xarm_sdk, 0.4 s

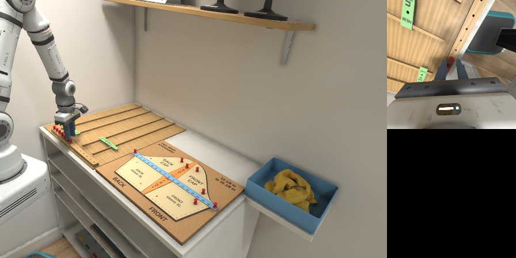R 400 38 65, 0 0 -100, -98 -18 0, 24. Base. Camera -355 -787 665, 85 28 -45, 36 -93 10
arm.set_servo_cartesian([399.7, 38.2, 64.6, 180.0, -0.1, -79.8])
arm.set_gripper_position(183)
base.move(0.0, 0.0, 0.0)

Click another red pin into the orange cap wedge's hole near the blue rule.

arm.set_servo_cartesian([400.2, 38.8, 51.0, 179.9, -0.1, -79.7])
arm.set_gripper_position(187)
